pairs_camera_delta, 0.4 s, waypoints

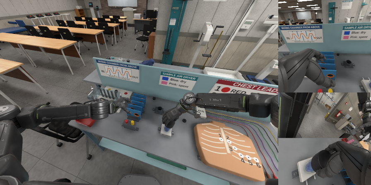R 196 192 599, 1 70 71, -95 23 -21, 48, tips 11 9 104, 18 70 106, 3 70 105, -11 65 102, -23 66 92. L -55 87 556, 60 52 61, 10 71 -70, 64, tips 12 -1 105, 20 -78 106, 5 -78 105, -9 -34 55, -18 -32 50. Base. Camera 691, 0 -71 -71

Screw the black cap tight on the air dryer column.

R: position x=+0 y=+0 z=-1 rotation rx=-0.1 ry=+9.5 rz=+10.3 grip=-15 thumb thumb_x=+6 thumb_y=+25 thumb_z=-5 index index_x=-2 index_y=-13 index_z=-2 middle middle_x=+0 middle_y=-7 middle_z=-1 ring ring_x=+0 ring_y=+0 ring_z=+0 little little_x=+0 little_y=+0 little_z=+0 | L: position x=+0 y=+0 z=+0 grip=-1 thumb thumb_x=+0 thumb_y=+0 thumb_z=+0 index index_x=+0 index_y=+0 index_z=+0 middle middle_x=+0 middle_y=+0 middle_z=+0 ring ring_x=+0 ring_y=+0 ring_z=+0 little little_x=+0 little_y=+0 little_z=+0 | base forward=+0 left=+0 turn_left=+0.0
